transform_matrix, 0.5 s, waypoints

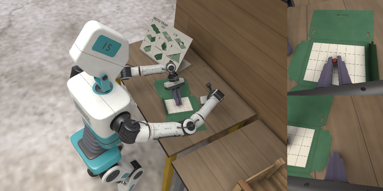R 680 -198 18, 24 44 -86, 88 -48 0, 0. L 548 -100 20, -14 -55 -82, -97 25 -1, 13. Base. Camera -267 -747 1284, 40 51 -76, 78 -63 -1
right matrix: 0.413 0.880 0.237 0.680 0.760 -0.476 0.443 -0.198 0.502 -0.003 -0.865 0.018; gripper: 0.000
left matrix: -0.213 -0.967 -0.138 0.548 -0.795 0.254 -0.552 -0.100 0.569 -0.008 -0.823 0.020; gripper: 0.013
base: 0.000 0.000 0.000

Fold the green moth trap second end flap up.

right matrix: 0.420 0.874 0.245 0.671 0.757 -0.486 0.436 -0.194 0.500 0.002 -0.866 0.014
left matrix: -0.209 -0.968 -0.138 0.548 -0.804 0.251 -0.539 -0.098 0.557 -0.002 -0.831 0.006; gripper: 0.008
